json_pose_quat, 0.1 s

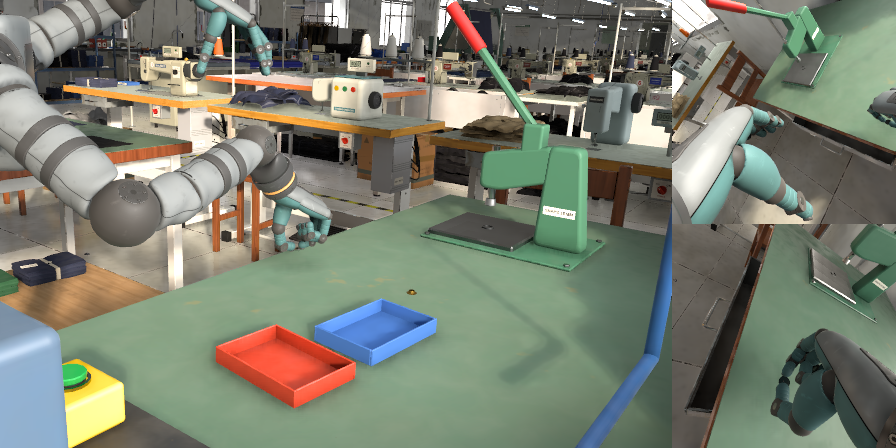R 518 -112 23, -2 7 -100, 95 32 0, 2, tips 17 33 106, 18 58 108, 6 44 70, -10 41 63, -21 40 56. L 446 70 316, 0 0 -100, -100 0 0, 96, tips 15 12 123, 21 -106 124, 4 -106 125, -13 -107 122, -28 -104 102. Camera 202 -1131 380, 34 90 -27, 94 -34 4
{"right": {"position": [0.518, -0.112, 0.023], "rotation": [0.031, -0.584, -0.811, -0.023], "gripper": 0.002, "thumb": [0.017, 0.033, 0.106], "index": [0.018, 0.058, 0.108], "middle": [0.006, 0.044, 0.070], "ring": [-0.010, 0.041, 0.063], "little": [-0.021, 0.040, 0.056]}, "left": {"position": [0.446, 0.070, 0.316], "rotation": [0.000, 0.707, -0.707, -0.001], "gripper": 0.096, "thumb": [0.015, 0.012, 0.123], "index": [0.021, -0.106, 0.124], "middle": [0.004, -0.106, 0.125], "ring": [-0.013, -0.107, 0.122], "little": [-0.028, -0.104, 0.102]}}

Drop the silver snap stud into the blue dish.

{"right": {"position": [0.520, -0.145, 0.040], "rotation": [0.028, -0.598, -0.801, -0.029], "gripper": 0.000, "thumb": [0.017, 0.034, 0.105], "index": [0.019, 0.055, 0.107], "little": [-0.021, 0.040, 0.057]}}
